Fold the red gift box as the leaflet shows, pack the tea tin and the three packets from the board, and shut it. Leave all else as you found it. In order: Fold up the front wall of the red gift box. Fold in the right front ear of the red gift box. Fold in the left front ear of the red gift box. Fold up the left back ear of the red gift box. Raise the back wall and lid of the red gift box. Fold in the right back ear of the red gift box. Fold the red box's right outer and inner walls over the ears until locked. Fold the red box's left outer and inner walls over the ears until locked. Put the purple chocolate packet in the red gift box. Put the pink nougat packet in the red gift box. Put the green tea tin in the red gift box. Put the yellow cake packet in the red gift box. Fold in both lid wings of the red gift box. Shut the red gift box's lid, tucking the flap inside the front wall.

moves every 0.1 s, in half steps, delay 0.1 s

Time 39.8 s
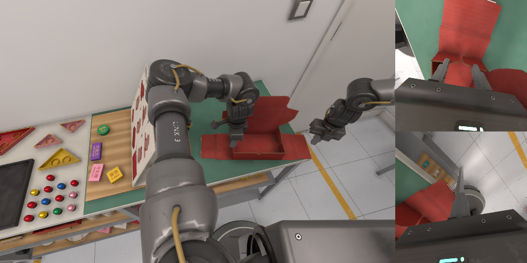C557 R621687353497600499597502476000e663579330 L530676352501600501501499600054e478580335

R501510502499478498500e503514497
R501506504499492498500
hold
R498506505
hold
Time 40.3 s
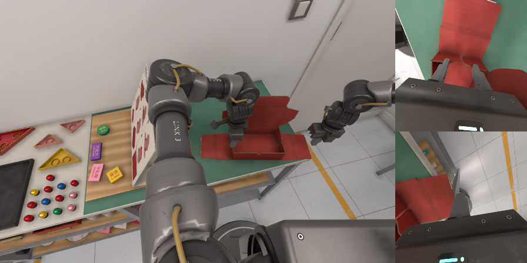C557 R621688353500600500600500499000e662581330 L530676352500600501501499600054e478580335

hold
hold
R498506507
hold
R498506507
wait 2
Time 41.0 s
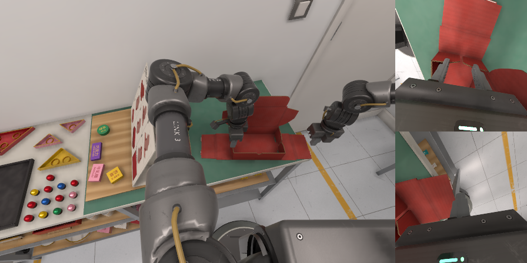C557 R621688353500600500600500499000e662581330 L530676352501600501501499600053e478580335

hold
R499512509
R497520510
R496522508
R494516506
R487510507
R481506507
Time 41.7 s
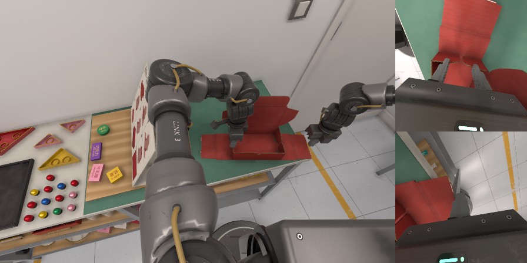C557 R620691353500600500600500498000e661583331 L530676352501600501501499600053e478580335

R485506505
R489504506499500503500
R489498506499500509500
R489492506500500517500
R489486506501500534500
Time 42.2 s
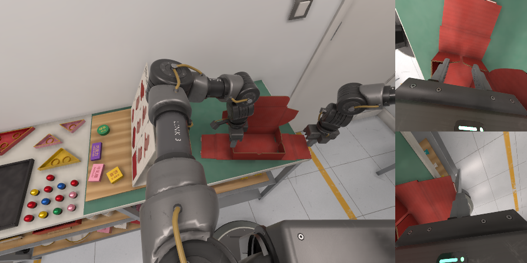C557 R618691354499600500600501498000e660584331 L530676352500600501501499600053e478580335

R487482505500500549500
R485480505500500559500
R484478508501500563500
R480476509501500551500
R475476509501500534500
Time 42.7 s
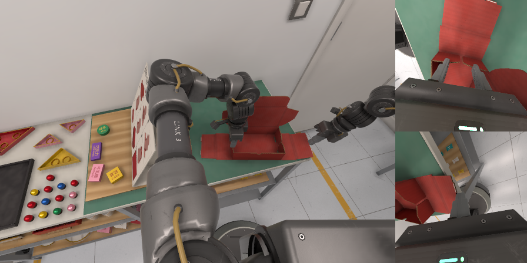C557 R617686353459591500591541498000e681587319 L530676352500600501501499600054e478580335

R469478509502500518500
R463484509501500508500
R457492509498500507500
R448500510498500507500
R449512512
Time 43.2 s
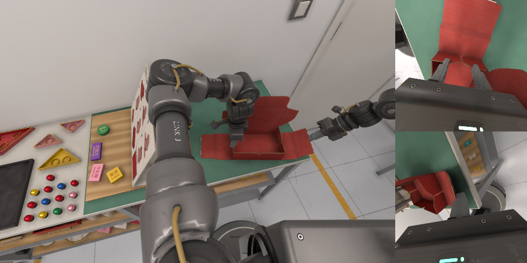C557 R610681354445583501583555499000e685588316 L530676352501600501501499600054e478580335

R458524513e471516519
R467536514501498497500e466514523
R477542514499498492500e465514521
R495540515500500487500
R498532511500502487500
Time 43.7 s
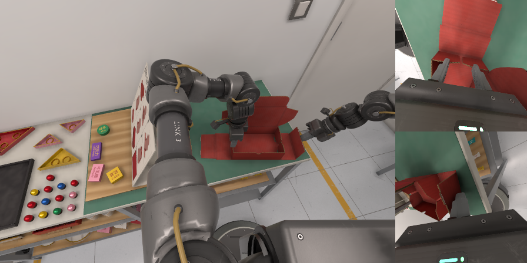C557 R603686355446584500584554499000e677591321 L530676352501600501501499600054e478580335

R497520510500502489500
R494506508501502491500
R491488510511506496500
R487474511521512499500
R480460509529516503500
